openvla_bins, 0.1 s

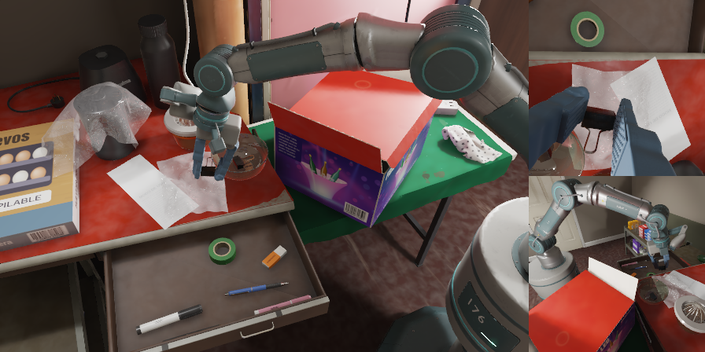R -137 -12 937, -24 72 66, -97 -18 -15, 30. Camera 850, -2 -69 -72

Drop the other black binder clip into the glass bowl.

137 116 139 132 127 129 64
